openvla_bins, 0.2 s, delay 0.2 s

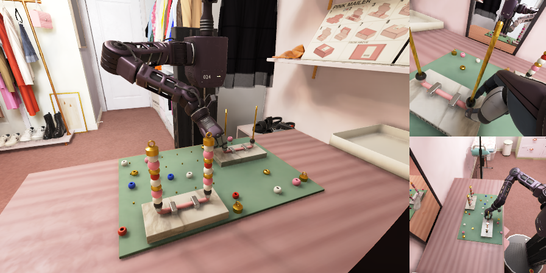R 62 33 679, 37 76 53, 40 38 -83, 14, tips 13 19 105, 13 55 106, 6 38 53, -8 36 47, -18 35 43. Base. Camera 370, 1 -91 -41

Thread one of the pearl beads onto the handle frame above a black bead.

109 141 107 128 143 135 66 128 128 128 129 128 128 127 129 129 128 127 129 128 127 130 128 128 128
